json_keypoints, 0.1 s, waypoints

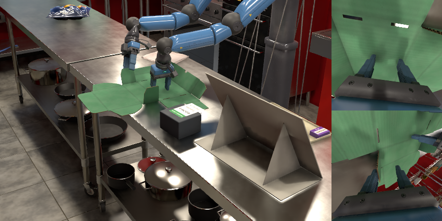R 716 -145 1040, 39 49 -78, -10 87 49, 49. L 646 26 988, -2 -25 -97, 99 -11 0, 61. Base. Camera 1586 1641 1801, -46 -77 -44, -86 52 0
{"right": {"points": [669.2, -203.4, 1133.8, 719.3, -174.8, 1023.0, 712.3, -115.0, 1056.8]}, "left": {"points": [648.6, 55.5, 1104.0, 686.0, 21.6, 987.9, 605.7, 30.3, 987.6]}, "base": [0.0, 0.0, 0.000]}

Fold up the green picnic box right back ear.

{"right": {"points": [673.9, -150.9, 1128.1, 726.5, -118.5, 1019.6, 711.0, -59.5, 1051.5]}, "left": {"points": [647.2, 58.1, 1089.5, 683.7, 22.8, 973.4, 603.2, 31.9, 973.6]}, "base": [0.1, 0.2, -0.001]}
